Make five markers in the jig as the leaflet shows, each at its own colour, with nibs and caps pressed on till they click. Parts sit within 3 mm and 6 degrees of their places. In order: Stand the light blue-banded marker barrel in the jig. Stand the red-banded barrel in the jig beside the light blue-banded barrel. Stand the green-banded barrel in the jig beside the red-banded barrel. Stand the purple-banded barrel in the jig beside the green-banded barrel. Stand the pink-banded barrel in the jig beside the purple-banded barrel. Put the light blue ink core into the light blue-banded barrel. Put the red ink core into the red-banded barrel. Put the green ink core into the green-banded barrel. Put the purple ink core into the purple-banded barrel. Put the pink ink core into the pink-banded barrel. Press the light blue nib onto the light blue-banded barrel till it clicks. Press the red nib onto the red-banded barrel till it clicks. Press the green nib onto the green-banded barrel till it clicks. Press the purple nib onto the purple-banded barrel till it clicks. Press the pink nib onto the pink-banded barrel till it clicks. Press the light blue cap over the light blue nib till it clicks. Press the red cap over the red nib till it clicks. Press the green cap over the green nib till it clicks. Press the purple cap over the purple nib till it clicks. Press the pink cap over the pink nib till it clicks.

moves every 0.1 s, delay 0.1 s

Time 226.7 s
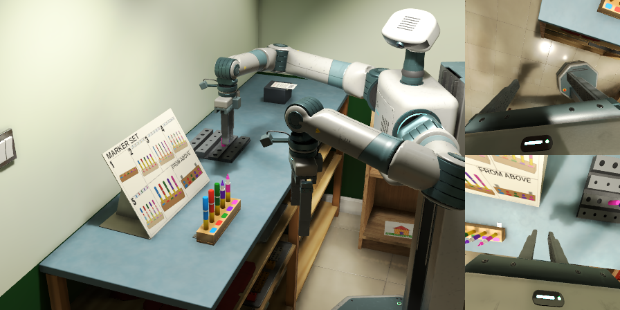C525 R494719748500600499536500593029e546662815 L539690566500600500496500600128e609640521

R501514568
R501514568
R501514567
R501514567e532505525
R501514567e531503522
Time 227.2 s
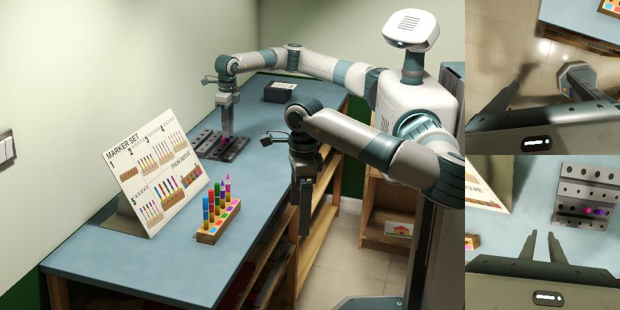C525 R493725775500600499536500593029e558666827 L539690566500600500496500600128e609640521

R500513567e528502519
R501514567
R500515566
R501517566
R500519564
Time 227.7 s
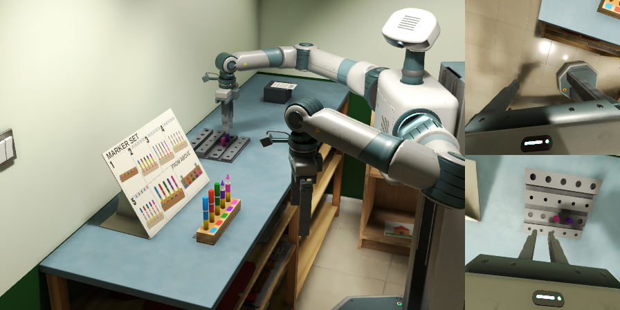C525 R493732804501600499536501593029e571667835 L539690566500600500496500600128e609640521

R500522557
R501523546501500501500
R501521530
R501517516
R500510505
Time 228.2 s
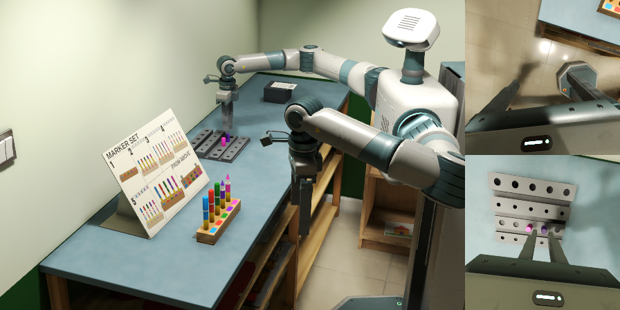C525 R493742825500600499536501593029e577671839 L539690566500600500496500600128e609640521

R501504501
hold
hold
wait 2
R500499499
hold
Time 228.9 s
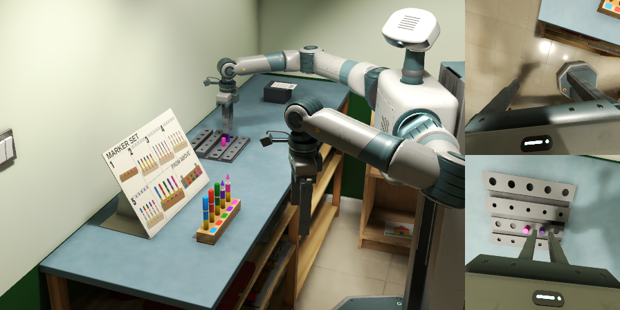C525 R493743825500600500536500593029e577671839 L539690566500600500496500600128e609640521

hold
R501499499
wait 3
R501505500
R501512500
R501518500
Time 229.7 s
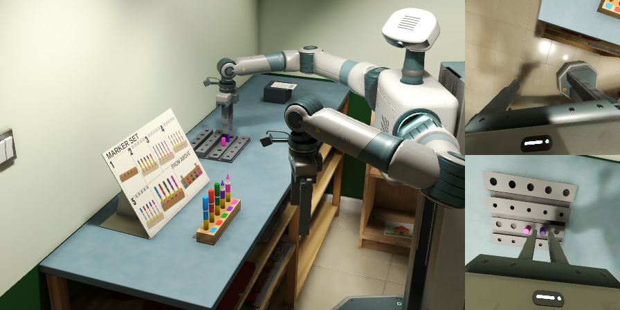C525 R492744825500600500536500593029e577671839 L539690566500600500496500600128e609640521

R501520500
R501517500
R501511500
R501505499
hold
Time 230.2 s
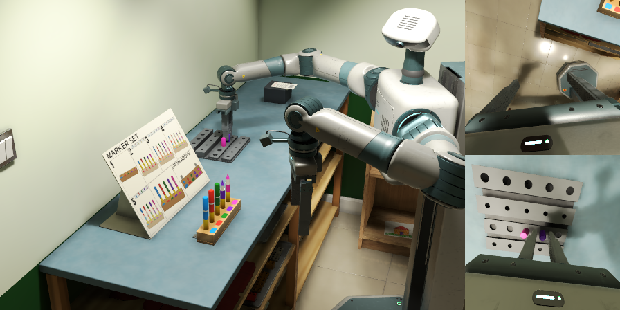C525 R492751825500600500536500593029e576674838 L539690566500600500496500600128e609640521

hold
R501499500500500500471
hold
hold
hold
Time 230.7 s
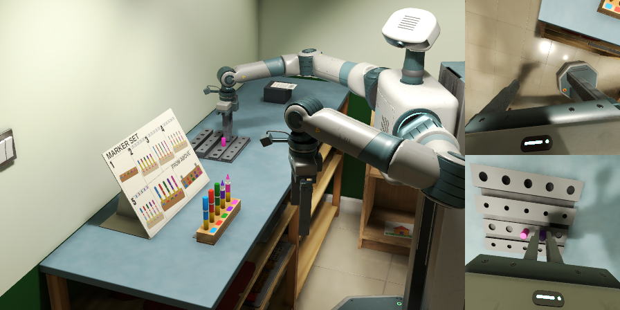C525 R492752825500600500536500593016e576674838 L539690566500600500496500600128e609640521

R501498500
R501491500
R501481498
R501466491
R501455481
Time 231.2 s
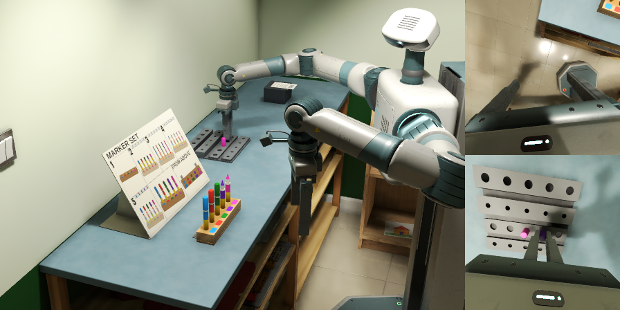C525 R492749825500600500536500593016e576673838 L539690566500600500496500600128e609640521

R500453465
R499458451
R499468440
R499475435
R499482432e472493484
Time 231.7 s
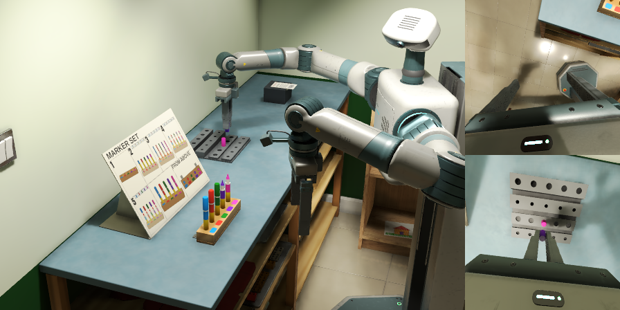C525 R492732809499600500536500593016e573669837 L539690566500600500496500600128e609640521

R499485431
R500487430
R500488430
R500489430
R499489430
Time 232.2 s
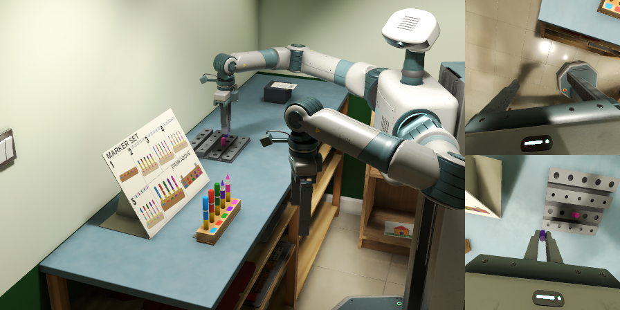C525 R492725779500600501536500593016e560667829 L539690566500600500496500600128e609640521

R499488431
R499488431
R500488431e463492460
R500488430
R500488430
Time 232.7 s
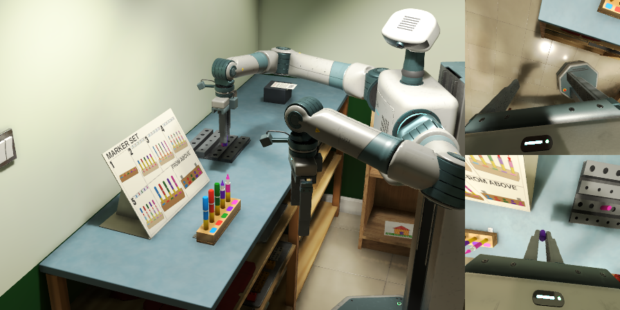C525 R491721749500600500536500593016e545665814 L539690566500600500496500600128e609640521

R499488431
R499489431
R499489431
R499489431
R500489431
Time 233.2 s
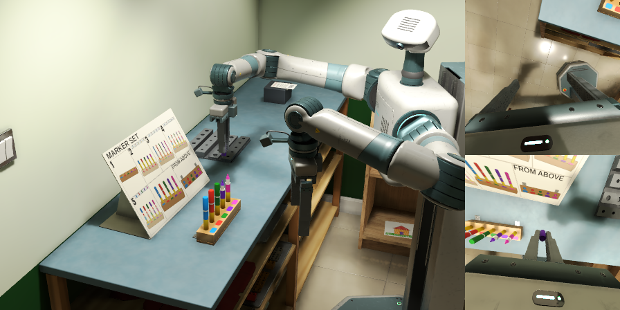C525 R490716718500600501536499593016e530662792 L539690566500600500496500600128e609640522

R500491431
R500494432
R499500439
R499505448
R500510466
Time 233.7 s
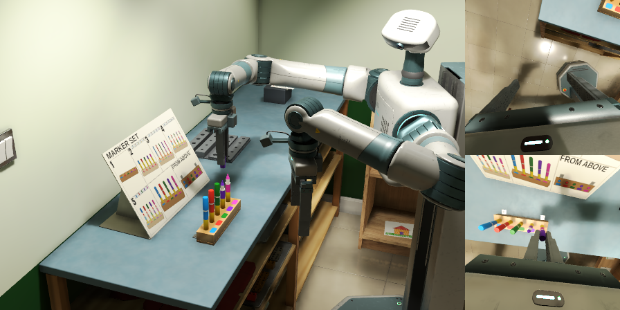C525 R490713688501600501536499593016e521659766 L539690566500600500496500600128e609640522

R501512482
R501509494
hold
hold
hold
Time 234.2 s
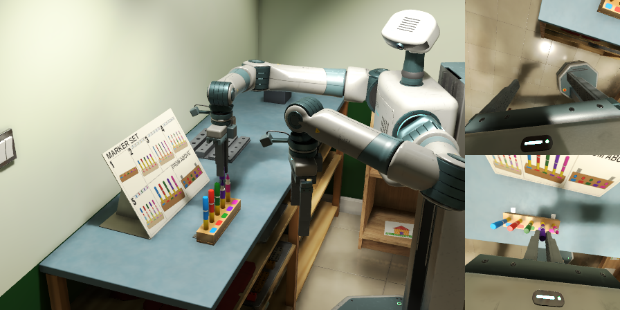C525 R490717679500600500536500593016e519661758 L539690566500600500496500600128e609640522

hold
hold
R502499502
R502499503
hold
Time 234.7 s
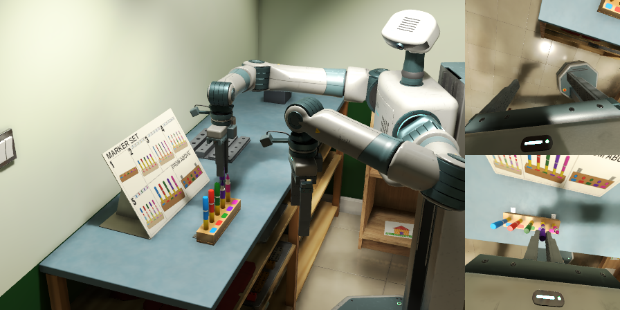C525 R490717679500600500536500593016e519661758 L539690566500600500496500600128e609640522

R501499502
hold
hold
R501505501
R501511501
R501517501
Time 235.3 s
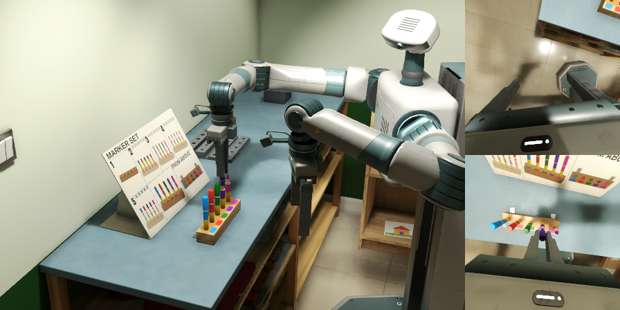C525 R490718679500600500536500593016e519661759 L539690566500600500496500600128e609640522

R501520501
R501518501
R501515501
R501512501
R501511501
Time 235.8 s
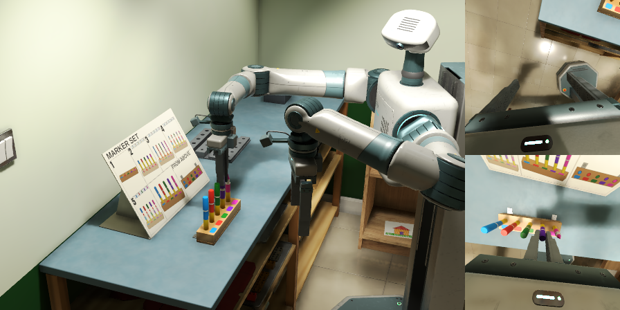C525 R490726679500600500536500593016e519666759 L539690566500600500496500600128e609640522

R501509502
R501510502
hold
hold
R501505501
R501501502
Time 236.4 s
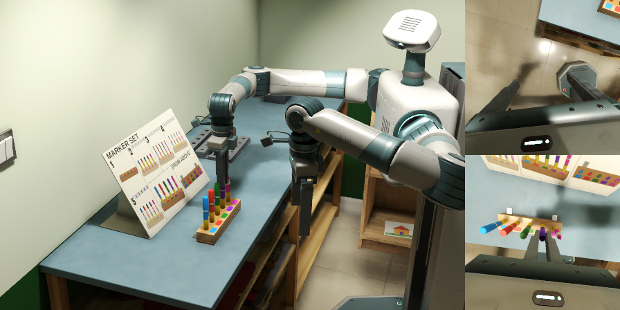C525 R490727679500600500536500593016e519667759 L539690566500600500496500600128e609640522

R501496502
R501493502
R501492501
hold
hold
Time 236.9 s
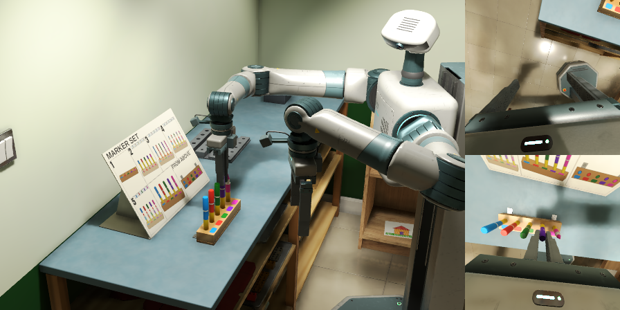C525 R490725679500600500536500593016e519666759 L539690566500600500496500600128e609640522

hold
R501499501
hold
R501501501
R501504501
R501506501
hold
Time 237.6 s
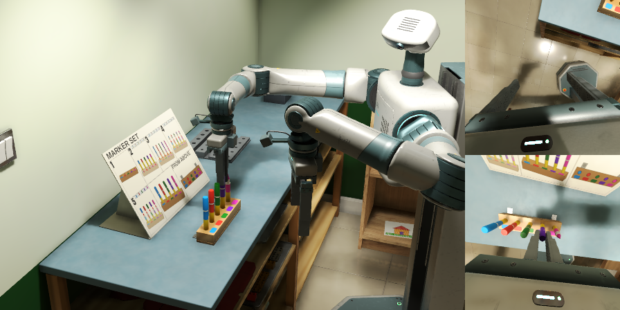C525 R490725679500600500536500593016e519666759 L539690566500600500496500600128e609640522

R501501501500500500513
hold
hold
hold
R501495501
R501487501
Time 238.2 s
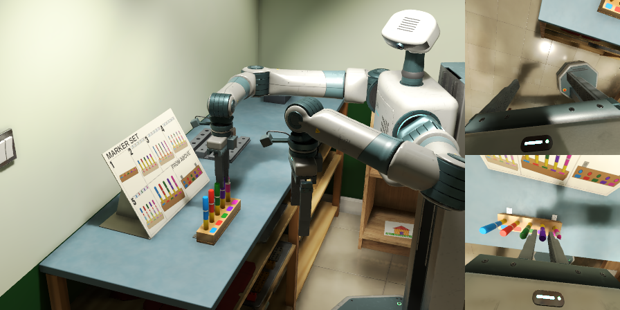C525 R490727679500600500536500593029e519667759 L539690566500600500496500600128e609640522

R502473503
R503457507e501474502
R504449516e504468512
R507452529e506473522
R510467543e510484537
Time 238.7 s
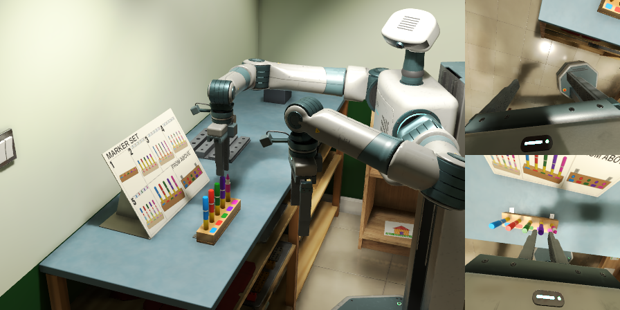C525 R490714681500600500536500593029e520659761 L539690566500600500496500600128e609640521

R513485556
R512500564
R510510568
R507514569
R504516568
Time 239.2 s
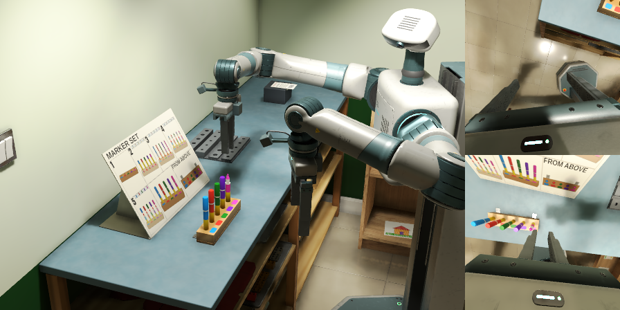C525 R494708704500600500536500593029e526656782 L539690566500600500496500600128e609640521

R502517568
R500517568
R499517569
R499516569e533508544
R499517569
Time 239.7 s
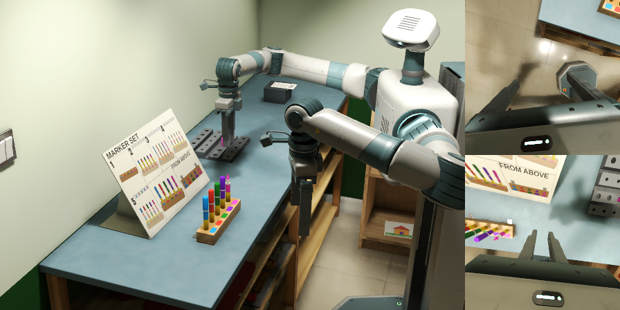C525 R494715734500600500536500593029e538663806 L539690566500600500496500600128e609640521

R498516568
R497517569
R497517568
R496516568
R496516568
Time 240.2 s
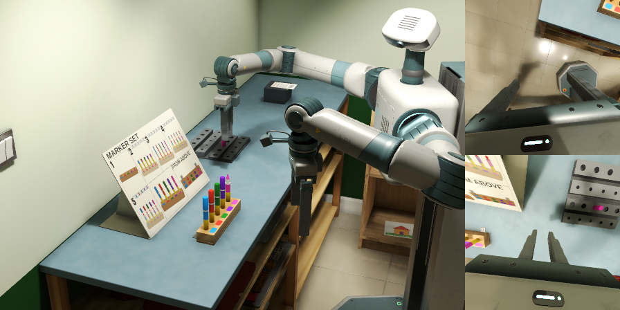C525 R493723763500600500536500593029e553666822 L539690566500600500496500600128e609640521

R496517568
R496517568
R496519567
R496520567e520504513
R497523562e516503510
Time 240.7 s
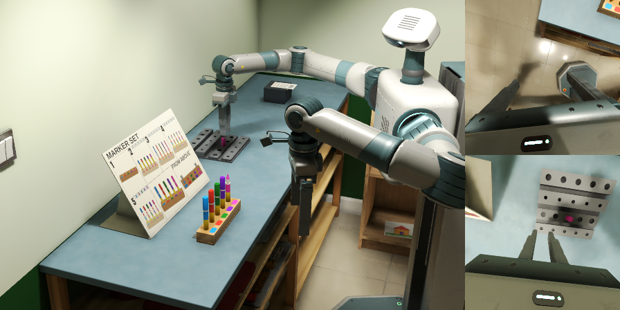C525 R490732795501600499536500593029e567670833 L539690566500600500496500600128e609640521

R498525553
R498524539
R499520523
R500514511
R501507503
